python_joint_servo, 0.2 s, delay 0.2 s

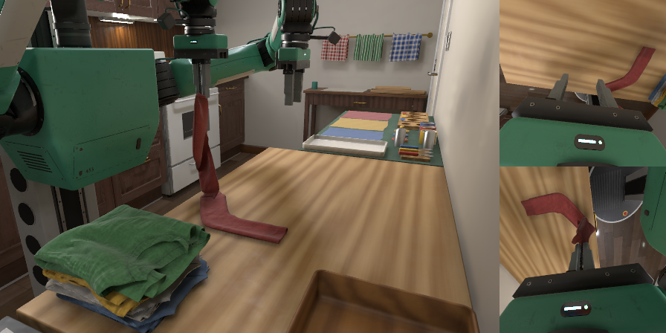R joints 129 8 -90 110 -52 82 10, 339 84 266, 0 0 -100, -100 1 0, 3. L joints 110 54 -85 113 110 -105 62, 492 260 239, 0 -1 -100, 0 -100 1, 56. Torso joints 502. Base. Camera 773 -576 352, -41 85 -32, 90 43 -1
right.servo_j([2.248, 0.135, -1.571, 1.919, -0.905, 1.432, 0.173])
right.gripper.move(0.003)
left.servo_j([1.917, 0.950, -1.478, 1.972, 1.915, -1.826, 1.081])
left.gripper.move(0.056)
torso.move(0.502)
base.move(0.000, 0.000, 0.000)

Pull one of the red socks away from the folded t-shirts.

right.servo_j([2.268, 0.134, -1.543, 1.884, -0.876, 1.472, 0.161])
right.gripper.move(0.000)
